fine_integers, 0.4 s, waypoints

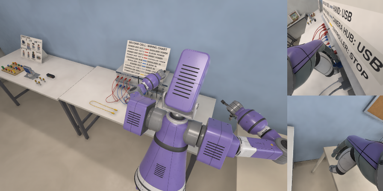R 466 -307 193, 7 6 -100, 78 -62 2, 25, tips 15 27 124, 24 67 125, 7 66 125, -10 41 66. L 604 384 125, 12 -1 -99, 0 -100 1, 9, tips 15 -35 124, 24 -59 125, 6 -59 125, -10 -43 56. Base. Camera -437 -95 1113, 64 34 -69, 45 -89 -3
46632,-30657,19250,-28061,-13567,-1431,2505,1493,2658,12423,2351,6683,12548,656,6643,12503,-993,4051,6576,60406,38431,12535,31277,55,1856,941,1475,-3492,12408,2374,-5942,12455,624,-5924,12474,-987,-4336,5590,0,0,0

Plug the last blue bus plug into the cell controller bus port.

46667,-30669,19223,-28059,-13565,-1424,2569,1510,2609,12424,2357,6627,12550,658,6637,12505,-991,4051,6585,61534,38248,12648,31275,54,1903,0,1976,-6543,10958,2147,-4440,11854,512,-4246,11592,-986,-4343,5592,3,4,-1
